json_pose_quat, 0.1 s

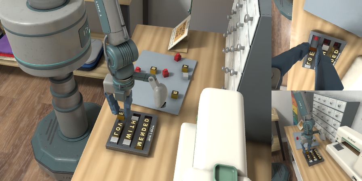R 377 -398 824, 0 0 -100, 99 -17 0, 23. Camera 489 -1059 1581, -8 71 -70, 100 9 -2
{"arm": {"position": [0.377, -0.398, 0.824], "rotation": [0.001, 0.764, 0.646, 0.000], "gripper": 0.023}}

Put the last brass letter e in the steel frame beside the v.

{"arm": {"position": [0.378, -0.399, 0.812], "rotation": [0.003, 0.764, 0.645, -0.001], "gripper": 0.000}}
